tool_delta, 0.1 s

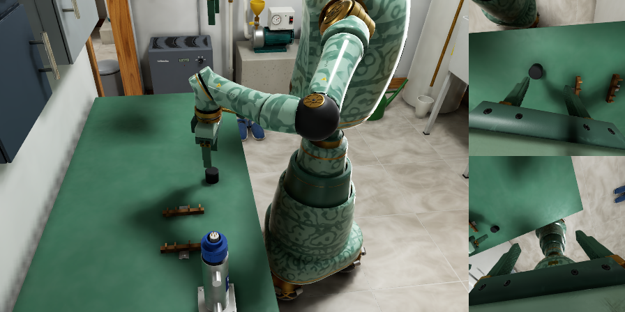R -63 353 1191, 0 100 0, 7 0 100, 110. L -62 613 804, 1 100 1, -18 1 -98, 67. Base. Camera 732, 0 61 79, 100 0 0

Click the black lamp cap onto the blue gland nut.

R500500500 L491468534501500503500 B500500500
